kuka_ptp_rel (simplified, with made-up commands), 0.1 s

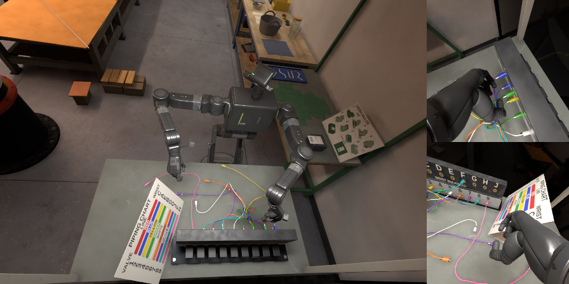R joints 95 97 -90 117 86 -52 39, 405 -400 1054, 6 35 -93, 98 -17 0, 14, tips 18 27 106, 17 68 107, 7 43 74, -10 40 66, -21 40 59. L joints 91 5 -87 52 67 -93 146, 645 53 1026, 33 -37 -87, 1 -92 40, 17, tips 17 -26 107, 17 -72 107, 7 -44 72, -10 -41 62, -21 -40 56. Torso joints 335. Base. Camera 866 -399 2057, -56 14 -81, 3 99 15

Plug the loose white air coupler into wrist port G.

L: PTP_REL {A1 0.75, A2 1.45, A3 -0.46, A4 5.23, A5 -0.49, A6 -1.57, A7 -0.75}
L: GRIP(15.7)
